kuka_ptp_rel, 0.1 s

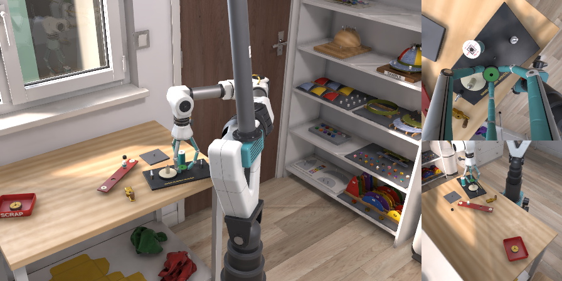R joints 73 76 -67 127 -95 93 78, 382 -281 829, 1 0 -100, -88 48 -1, 39, tips 0 -26 199, 22 12 200, -24 13 199. Torso joints 257. Base. Camera -378 1152 1854, 35 -80 -49, -91 -41 1

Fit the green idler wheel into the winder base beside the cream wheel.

PTP_REL {A1 -0.25, A2 0.29, A3 -0.09, A4 0.02, A5 -0.17, A6 -0.33, A7 -0.24}
GRIP(23.9)
SET_middle({middle_x 1.3, middle_y 0.7, middle_z -0.7})
